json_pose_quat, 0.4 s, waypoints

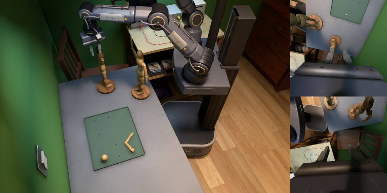R 495 -74 429, 0 0 -100, 97 24 0, 62. L 609 185 349, 0 0 -100, 87 49 0, 28. Base. Camera 336 1092 1088, 2 -64 -77, -100 -2 -1
{"right": {"position": [0.495, -0.074, 0.429], "rotation": [0.003, -0.617, -0.787, 0.000], "gripper": 0.062}, "left": {"position": [0.609, 0.185, 0.349], "rotation": [0.001, -0.506, -0.862, 0.001], "gripper": 0.028}, "base": [0.000, 0.000, 0.000]}

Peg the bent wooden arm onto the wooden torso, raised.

{"right": {"position": [0.495, -0.076, 0.428], "rotation": [0.004, -0.618, -0.786, -0.003]}, "left": {"position": [0.609, 0.183, 0.349], "rotation": [0.000, -0.510, -0.860, 0.000]}, "base": [-0.010, 0.033, 0.056]}
